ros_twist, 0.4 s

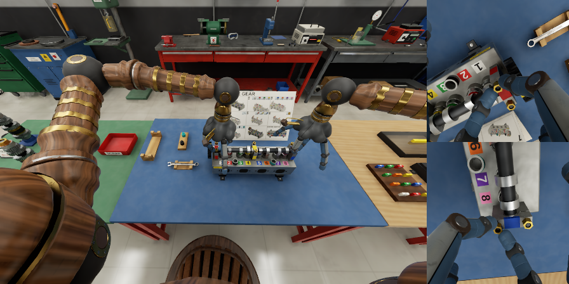R 582 -292 181, 0 0 -100, 72 -70 0, 11, tips 0 -15 179, 118 0 176, 0 15 179, -116 0 177. L 522 70 181, -2 9 -100, -42 90 9, 11, tips 0 15 179, 121 0 175, -1 -15 179, -124 0 174. Base. Head 10 48. Camera 115 12 689, 65 12 -75, 18 -98 0

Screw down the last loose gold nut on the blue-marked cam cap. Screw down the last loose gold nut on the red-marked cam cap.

right_twist: {linear: {x: -0.001, y: 0.000, z: 0.003}, angular: {x: 0.01, y: -0.02, z: 1.36}}
right_gripper: {position: 0.017}
right_thumb: {thumb_x: 0.000, thumb_y: -0.009, thumb_z: 0.001}
right_index: {index_x: 0.000, index_y: 0.000, index_z: 0.000}
right_middle: {middle_x: -0.001, middle_y: 0.007, middle_z: 0.001}
right_ring: {ring_x: 0.000, ring_y: 0.000, ring_z: 0.000}
left_twist: {linear: {x: -0.001, y: 0.001, z: 0.001}, angular: {x: 0.02, y: -0.14, z: 1.52}}
left_gripper: {position: 0.017}
left_thumb: {thumb_x: 0.000, thumb_y: 0.006, thumb_z: -0.002}
left_index: {index_x: 0.008, index_y: 0.000, index_z: -0.006}
left_middle: {middle_x: 0.000, middle_y: -0.007, middle_z: -0.001}
left_ring: {ring_x: -0.005, ring_y: 0.000, ring_z: -0.004}
cmd_vel: {linear: {x: 0.000, y: 0.000}, angular: {z: 0.000}}
head: {pan: 0.00, tilt: 0.00}
